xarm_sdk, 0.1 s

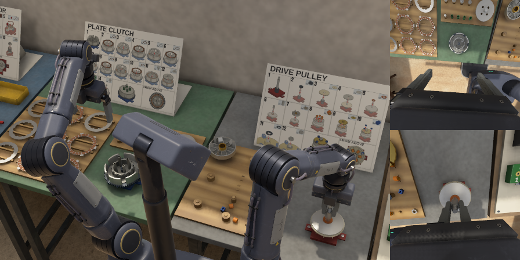R 389 -328 111, 0 0 -100, -2 -100 0, 19. L 323 391 357, 0 0 -100, 0 -100 0, 110. Base. Camera -654 -397 1432, 65 30 -70, 37 -93 -6
right.set_servo_cartesian([389.3, -328.0, 110.6, 180.0, 0.1, -0.9])
right.set_gripper_position(145)
left.set_servo_cartesian([322.9, 391.1, 356.5, 180.0, 0.1, 0.0])
left.set_gripper_position(850)
base.move(0.0, 0.0, 0.0)

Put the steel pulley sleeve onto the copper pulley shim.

right.set_servo_cartesian([389.1, -328.3, 98.0, 179.9, 0.1, -0.9])
right.set_gripper_position(0)
left.set_servo_cartesian([322.7, 391.0, 356.6, 180.0, 0.1, 0.0])
base.move(0.0, 0.1, 0.0)
